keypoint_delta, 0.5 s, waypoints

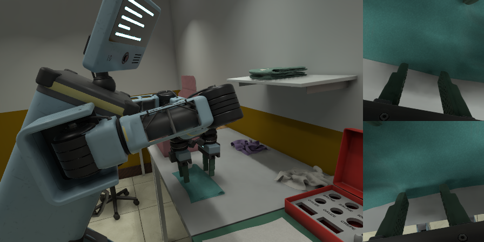R -31 429 831, 4 100 2, 31 1 -95, 45. L 70 430 866, -6 100 -2, -32 0 95, 44. Base. Camera 466, -2 24 97, 100 10 0

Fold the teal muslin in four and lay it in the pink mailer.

R500503503502500501498500499 L500503497504499501499499500
